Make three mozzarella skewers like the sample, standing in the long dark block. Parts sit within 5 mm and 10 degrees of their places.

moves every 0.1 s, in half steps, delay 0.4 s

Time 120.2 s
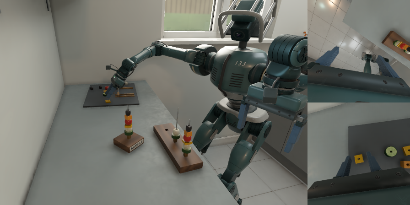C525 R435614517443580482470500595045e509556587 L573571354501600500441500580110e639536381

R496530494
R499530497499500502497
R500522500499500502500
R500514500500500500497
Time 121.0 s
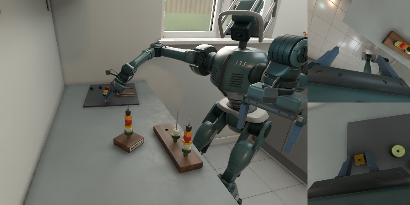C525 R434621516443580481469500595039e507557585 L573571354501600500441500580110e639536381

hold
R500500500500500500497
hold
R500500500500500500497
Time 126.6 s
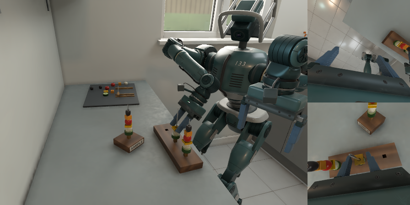C525 R522603415443580481468500595042e525539491 L573571354501600500441500580110e639536381

R529436528500498500500
R523426547500496500500
R485450575499494502500
R445484596499490502500
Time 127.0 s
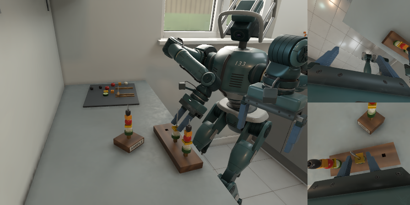C525 R524600416443580481468500595043e525538492 L572571354501600500441500580110e639536381

R422502606499488502500
R420506607499488502500e438494628
R422506606501490503500
R422506606501490503500
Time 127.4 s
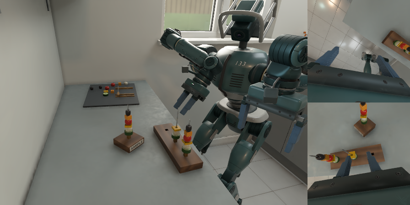C525 R525588428443579478464500593045e522529500 L573571354501600500441500580110e639536381

R420508606498488504500
R420508606498488504500e485530651
R422506606499490502500e503532651
R422504606499490502500
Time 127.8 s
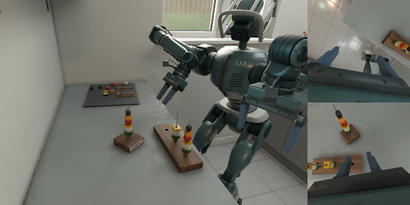C525 R505590454444578472455500589045e505530535 L573571354501600500441500580110e639536381

R420506606498488504500
R420506606500488504500
R420506607501490503500
R422506606499490502500
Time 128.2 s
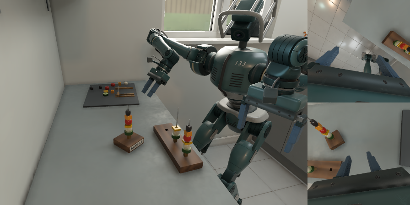C525 R491591474446577466448501585045e504535560 L573571354501600500441500580110e639536381

R422506606498488504500
R420506607498488504500
R420506607499488502500
R422506606501488503500
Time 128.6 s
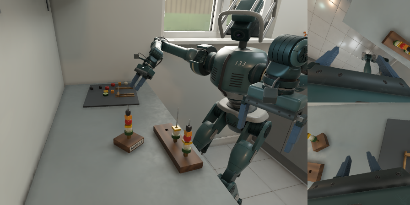C525 R474593496448576461441501580045e511549589 L573571354501600500441500580110e639536381

R423506605500488504500
R423506605498488504500
R422506606498488504500e509512504
R423508605499488502500e496502496
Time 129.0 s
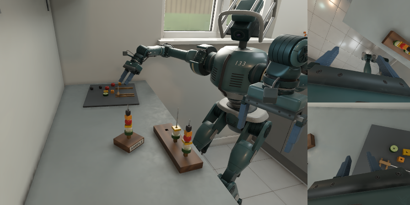C525 R457594519450574455434501575045e524562605 L573571354501600500441500580110e639536381

R424514603499488502500
R426524599498488504500
R440554580499492502500
R456576556501494503500
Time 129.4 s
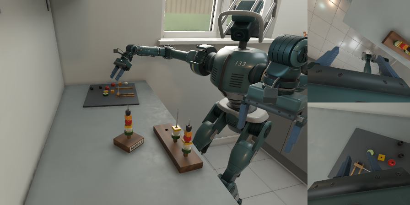C525 R440596542453572449427501569045e529566609 L573571354501600500441500580110e639536381

R475578532
R490562515
R498534504
hold
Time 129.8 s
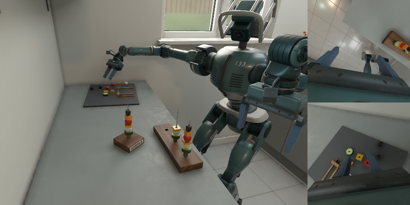C525 R426604561457571445422502563045e524563605 L573570354501600500441500580110e639536381

hold
hold
R500508500500500500497
R501518498
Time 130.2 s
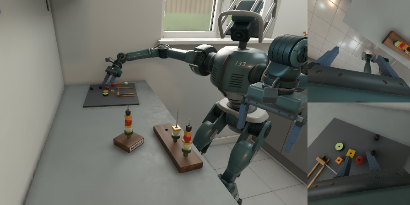C525 R424615564456571445422500562045e521563602 L573571354501600500441500580110e639536381

R501528498500500500497
R500530500
R500524500500500500497
R500514500
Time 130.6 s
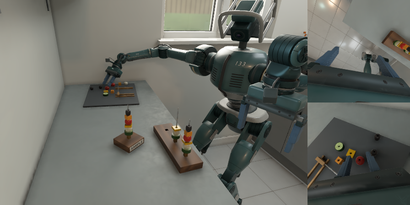C525 R424616564456571445422500562042e521563602 L573571354501600500441500580110e639536381

R500506500500500500497
hold
R500498500500500500497
hold
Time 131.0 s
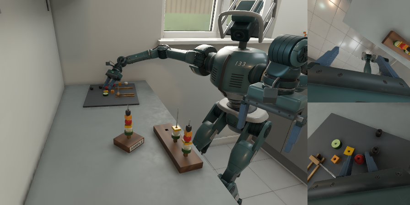C525 R424621564456571445422500562036e520564601 L573571354501600500441500580110e639536381

R500500500500500500497
hold
R500490500500500500497
R500468500
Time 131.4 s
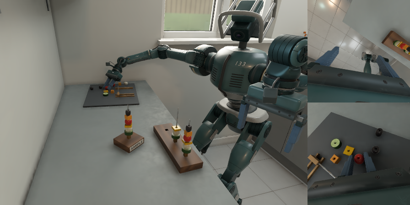C525 R424621564456571445422500562030e520564601 L573571354501600500441500580110e639536381

R504438496
R513410484500496500500
R527398464500494500500
R546404440500492500500
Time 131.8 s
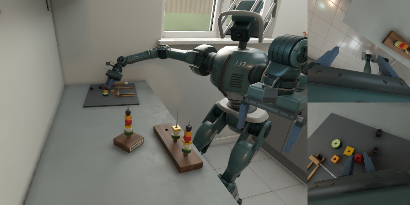C525 R424620564456571445422500562027e520564601 L572571354501600500441500580110e639536381

R561422419500488500500
R571444403500484500500
R575458394500484500500
R576462393500484500500
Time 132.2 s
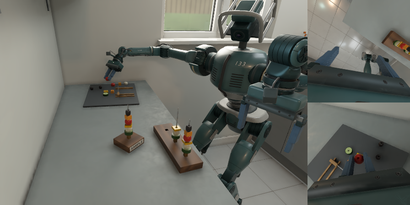C525 R428601558458571443420500560027e523563605 L573571354501600500441500580110e639536381

R578462394498484499500
R578464394498482499500
R578464394500482500500
R578462394500484500500e474474476
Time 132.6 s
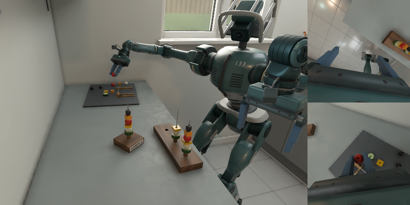C525 R443589537464571439414500551027e527564607 L573571354501600500441500580110e639536381

R578462394498484499500e472466470
R578466394498484499500e467460463
R579470392500486500500e462458454
R579474392500488500500e462454447
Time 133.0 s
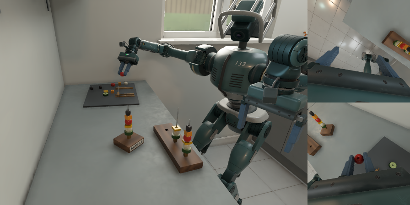C525 R460581514471571436408500540027e524562605 L573571354501600500441500580110e639536381

R578480394498490499500e462452441
R579486392498490499500e463448430
R579492392500492500500e464448420
R579496392500494500500e469446411
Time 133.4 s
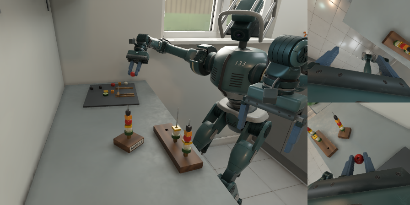C525 R479573488479571433404500529027e515551594 L573571354501600500441500580110e639536381

R580500393498496499500e475446403
R580500393498496499500e482448393
R580500390e490450386
R580500390498496499500e500454379
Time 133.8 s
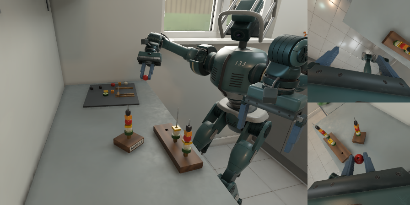C525 R494571468483571432403500524027e509543582 L573571354501600500441500580110e639536381

R577500395
R571500403500496500500
R559510422
R535526453
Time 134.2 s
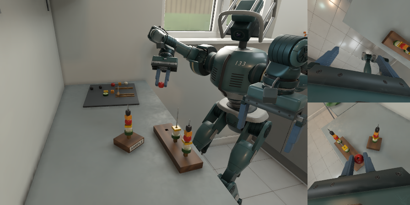C525 R512571444484571431402500522027e505531559 L573571354501600500441500580110e639536381

R515530479498500499500
hold
R500504500
hold
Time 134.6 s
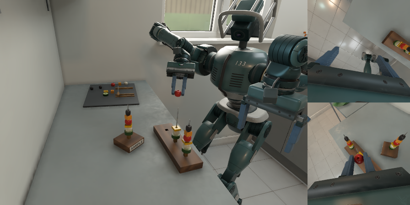C525 R526573426486571431402500520027e508525535 L573571354501600500441500580110e639536381

hold
hold
R495500484
R492502467
R490504457e509502464
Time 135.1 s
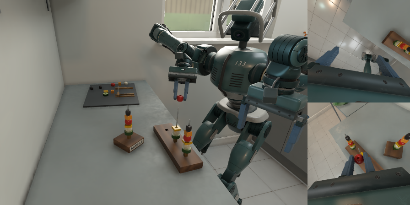C525 R527576424486571431402500520027e508526531 L573571354501600500441500580110e639536381

R490504457
R493504470
R496508485
R498514495
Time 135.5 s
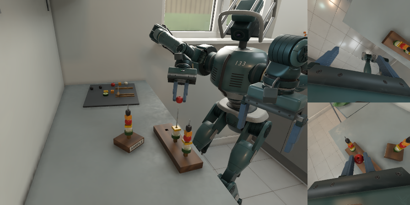C525 R525576419486571431402500520027e508527528 L573571354501600500441500580110e639536381

R501526498
R500544500
R500562500
R500572500
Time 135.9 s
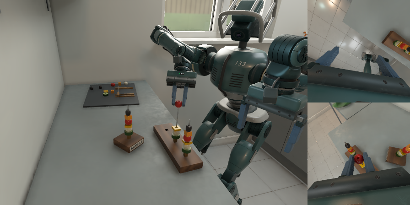C525 R524577414486571431402500520027e510528523 L573571354501600500441500580110e639536381

R502574501e491530487
R500558500e494522490
R500540500500500500516
R500520500
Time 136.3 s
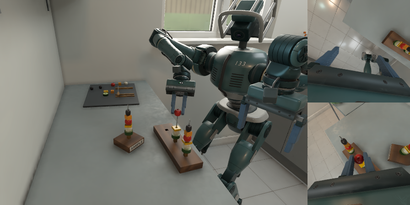C525 R524588414486571431402500520027e508532521 L573571354501600500441500580110e639536381

hold
hold
hold
hold
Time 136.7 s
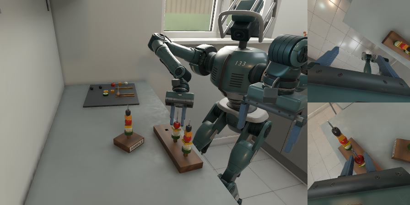C525 R524599414486571431402500520034e507537518 L573571354501600500441500580110e639536381

R503486517
R504474538500500500493
R494466566500506500500
R479468588501512498500e490472582
R453480602503520499500e490480596
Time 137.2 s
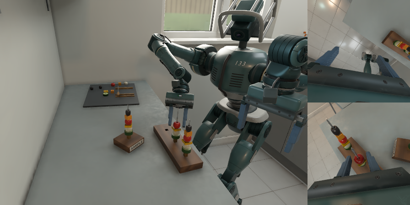C525 R524599414486571431402500520043e507538518 L573571354501600500441500580110e639536381

R431496606504526500500e490496600
R421504608505530498500e495506605
R420504610504532497500e501512606
R420504610503532499500e507518602
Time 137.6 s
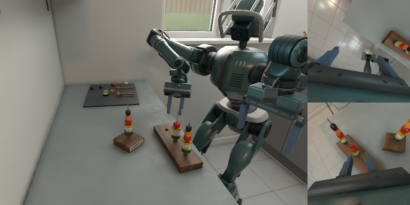C525 R521592430482571432403500526036e504533531 L573571354501600500441500580110e639536381

R420504610504532500500e512522602
R419504609505532498500e518526598
R420504610504530497500e525532597
R420504610504530497500e530538593
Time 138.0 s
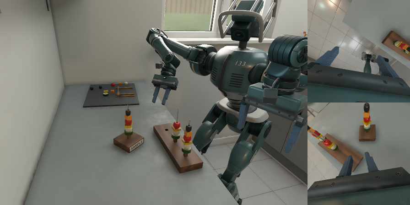C525 R505593453469573439411501546036e503534553 L573571354501600500441500580110e639536381

R420504610504532497500
R420504610504532497500
R420504610503532499500
R420504610503532499500
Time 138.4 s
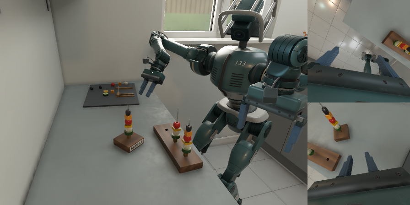C525 R488594476457574449424501565036e507540576 L573571354501600500441500580110e639536381

R420504610504532497500
R421504608504530497500
R421502608504530497500
R421502608502532496500
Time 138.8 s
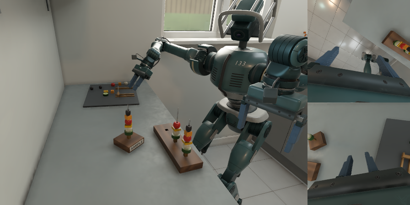C525 R471595500448576461441501581036e514550593 L573571354501600500441500580110e639536381

R424504607501532498500
R424512607501530498500
R427524602501528498500
R440550580501524498500
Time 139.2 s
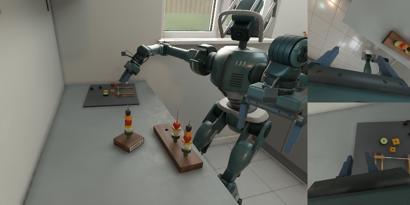C525 R454595524443578475461500592036e521559602 L573571354501600500441500580110e639536381

R460574554501518498500
R479574528
R493558510
R499530502
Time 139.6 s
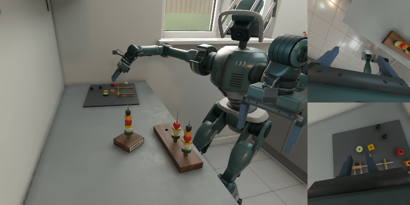C525 R438600546441580488482501598036e523562604 L573571354501600500441500580110e639536381

hold
R501500498
hold
R501502498500500500497
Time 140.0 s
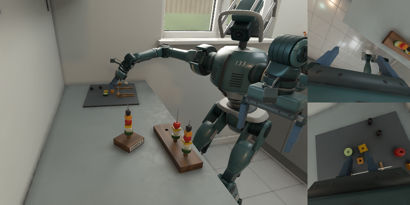C525 R434614552441580492487500599036e523563604 L573571354501600500441500580110e639536381

R503514499500502500500
R504526500500502500497
R504532500
R501530498500500500497
R500522500
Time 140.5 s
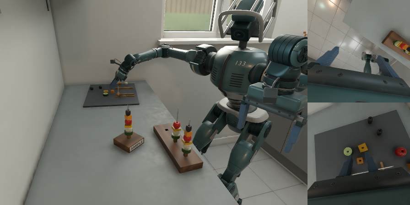C525 R434614551441580492487500599033e523563604 L573571354501600500441500580110e639536381

R500514500500500500497
hold
R500502500500500500497
hold
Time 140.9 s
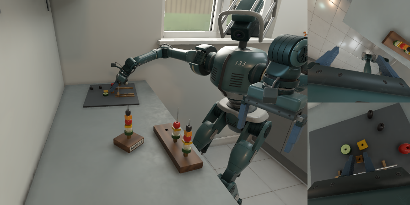C525 R435620551440580493488500599027e523563604 L573571354501600500441500580110e639536381

R500500500500500500497
hold
hold
R500478500
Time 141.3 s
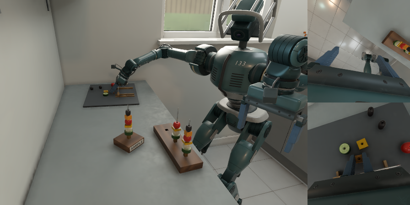C525 R435622551440580493488500599021e522563604 L573571354501600500441500580110e639536381

R503450499
R509420487
R520404470
R540410442500498500500
R559428418
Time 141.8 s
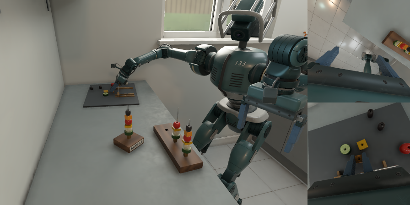C525 R435617551440580493488500599020e523563604 L573571354501600500441500580110e639536381

R570454401503496499500
R574474396501494498500
R576482393500494500500e466464461
R579484392500496500500
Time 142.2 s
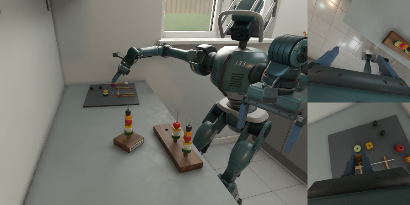C525 R441600542440580492487500599020e523562604 L573571354501600500441500580110e639536381

R577482391500496500500
R577486391499494497500
R577484391499494497500e459450412
R579482392498494499500e465448400
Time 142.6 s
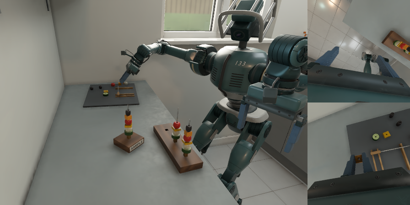C525 R457594520440580490484499599020e516556597 L573571354501600500441500580110e639536381

R579482392e471448392
R578484394500496500500e479454385
R577482391500494500500e489458378
R577484391501494498500e499464377
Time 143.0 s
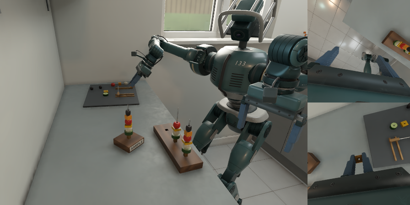C525 R474590496441580488480500598020e507546580 L572570354501600500441500580110e639536381

R577482391499494497500e510468377
R579482392498494499500e521472378
R578484394500494500500e529478380
R579484392500494500500e539484381
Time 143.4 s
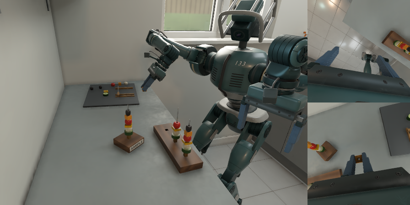C525 R491586473441580486477499597020e503535555 L573571354501600500441500580110e639536381

R577482391e549488388
R576482393500494500500
R573482398
R569484407498494499500
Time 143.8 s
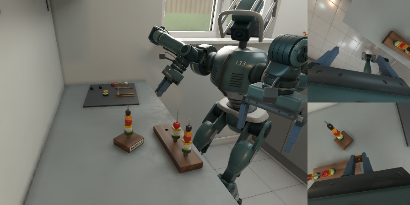C525 R510582446442580484473499596020e509528522 L573571354501600500441500580110e639536381

R554488428
R536492451
R515496474
R504498491
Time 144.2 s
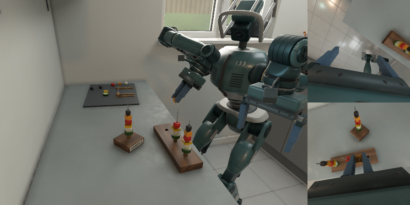C525 R524578427443580483470499596020e519528504 L573571354501600500441500580110e639536381

hold
R500500500500498500500
hold
hold
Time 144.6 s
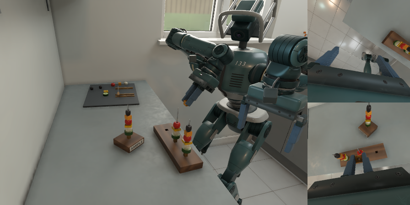C525 R531577418443580482469500595020e528529494 L573571354501600500441500580110e639536381

R487500496
R473500491
R463500488
R463502488
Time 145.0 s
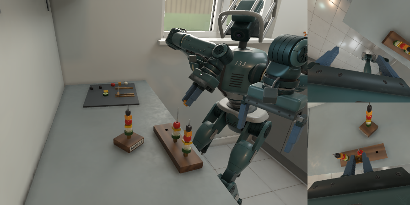C525 R531577418443580481468500595020e528529494 L573571354501600500441500580110e639536381

R472506493
R486510497
R495514497
R499524497
